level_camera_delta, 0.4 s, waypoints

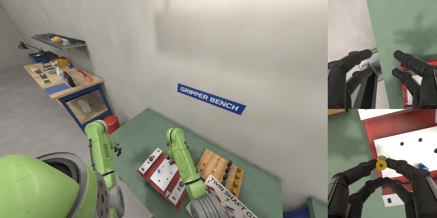R 61 724 346, 1 100 0, -74 0 -67, 9, tips 19 -13 146, 18 12 146, -18 7 146, -18 -4 146. L -320 660 338, 0 100 0, 76 0 65, 35, tips 18 26 146, 18 -25 146, -18 -26 147, -18 26 147. Base. Camera 902, 0 64 77, 100 0 0

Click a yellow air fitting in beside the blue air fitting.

R427529499500532501491t500513494i500482491m500482490r500519490 L500500500500500500499i500500500m500500500r500501500 B500500500
